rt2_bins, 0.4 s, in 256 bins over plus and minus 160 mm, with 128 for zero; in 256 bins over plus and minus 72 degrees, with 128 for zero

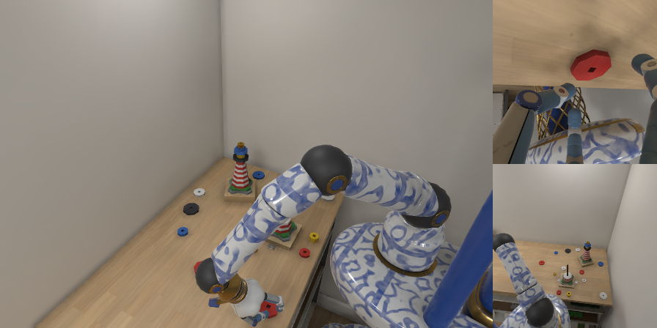R 276 316 47, -25 -49 -83, 19 -87 45, 63, tips 0 -8 146, 67 38 146, -29 17 147. Base. Camera 2 738 843, 53 -64 -56, -76 -65 2

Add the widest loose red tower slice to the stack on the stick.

0 116 115 106 128 127 129 142 128 128 128 128 128 128 128 128 128 128 128 128
